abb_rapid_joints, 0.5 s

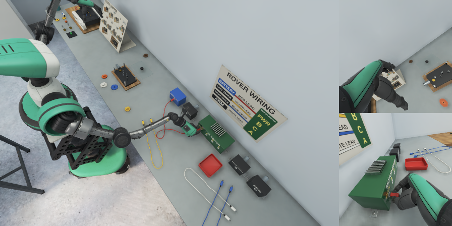R joints 48 33 -19 54 -11 -59 122, 679 -555 850, 70 -12 -71, -16 -99 1, 0, tips 11 38 123, 16 59 126, 7 45 63, -10 43 56, -22 41 51. L joints 96 67 -41 99 78 -105 25, 473 358 1236, 0 0 -100, -100 0 0, 96, tips 15 12 123, 21 -106 124, 4 -106 125, -13 -107 122, -28 -104 102. Torso joints 247. Base. Camera 196 -823 1911, 32 39 -86, 80 -60 3
T_ROB_R: MoveAbsJ [47.6,33.3,-18.7,53.7,-11.0,-58.6,122.5], vmax, fine, tool0;
T_ROB_R: g_MoveTo 0.0;
T_ROB_R: Set_thumb [10.7,38.2,122.9];
T_ROB_R: Set_index [15.5,58.9,126.5];
T_ROB_R: Set_middle [6.8,45.4,62.6];
T_ROB_R: Set_ring [-9.9,42.9,55.8];
T_ROB_R: Set_little [-22.0,41.3,50.6];
T_ROB_L: MoveAbsJ [95.5,66.7,-40.7,99.5,77.8,-104.9,25.0], vmax, fine, tool0;
T_ROB_L: g_MoveTo 96.0;
T_ROB_L: Set_thumb [15.1,12.0,123.1];
T_ROB_L: Set_index [21.1,-105.7,124.2];
T_ROB_L: Set_middle [4.0,-106.2,125.3];
T_ROB_L: Set_ring [-12.5,-106.9,121.5];
T_ROB_L: Set_little [-28.1,-104.4,102.2];
Set_torso [247.4];
Set_base [0.0,0.0,0.0];

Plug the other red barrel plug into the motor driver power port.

T_ROB_R: MoveAbsJ [49.6,31.9,-19.5,50.4,-11.6,-56.5,122.7], vmax, fine, tool0;
T_ROB_R: Set_thumb [19.0,70.7,106.6];
T_ROB_R: Set_index [24.4,19.2,104.2];
T_ROB_R: Set_middle [6.8,45.5,62.2];
T_ROB_R: Set_ring [-9.9,43.0,55.3];
T_ROB_R: Set_little [-21.7,41.3,50.6];
T_ROB_L: MoveAbsJ [95.5,66.5,-40.9,99.0,77.6,-104.8,24.7], vmax, fine, tool0;
Set_base [0.1,-0.1,0.0];
